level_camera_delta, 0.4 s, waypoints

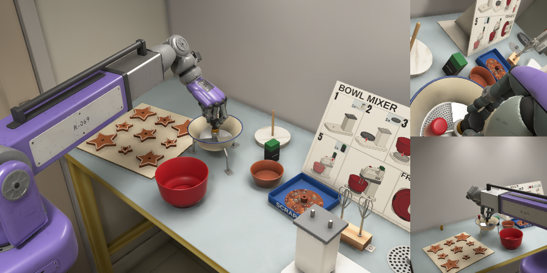R -10 694 1119, 0 100 2, 84 1 -54, 18, tips 15 30 122, 25 63 123, 6 64 122, -8 28 64, -17 31 56. Base. Camera 1683, -3 56 83, 100 5 0

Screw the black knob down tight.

R500500500499586501485t503521492i497489497m500490496r500500499l500500501 B500500500
